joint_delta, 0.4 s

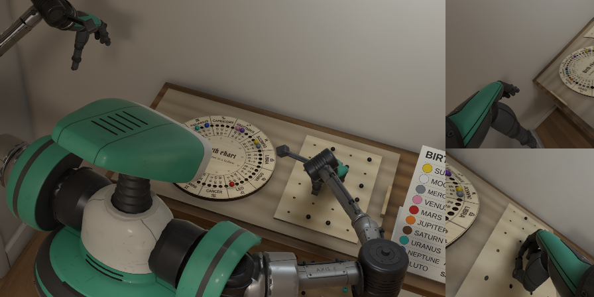R joints 97 55 -96 106 54 -58 58, 587 -189 21, 0 1 -100, 100 7 0, 0, tips 17 34 106, 18 56 108, 6 44 69, -10 41 61, -21 40 56. L joints 100 93 -53 116 91 -88 23, 431 397 286, 0 1 -100, -100 0 0, 96, tips 15 12 123, 21 -106 124, 4 -106 125, -13 -107 122, -28 -104 102. Torso joints 189. Base. Camera -614 -561 1414, 61 33 -72, 53 -85 5

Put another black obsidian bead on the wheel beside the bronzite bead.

R525484504551506458530499t500503499i501497498m500500498r500500498l500501498 L498502497501500504500500 T502 B500500500
